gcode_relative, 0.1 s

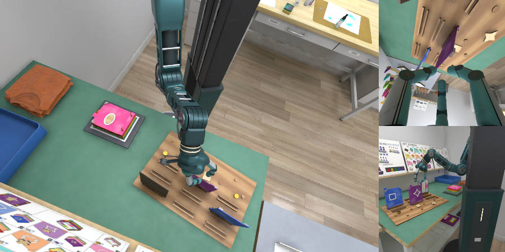R 36 458 197, -37 30 -88, -71 -70 6, 27, tips 0 -22 153, 19 11 152, -19 11 152. Base. Camera 215 558 863, -25 -39 -89, -95 26 15

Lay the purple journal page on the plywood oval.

G91 G1 X-0.1 Y0.1 Z-4.0
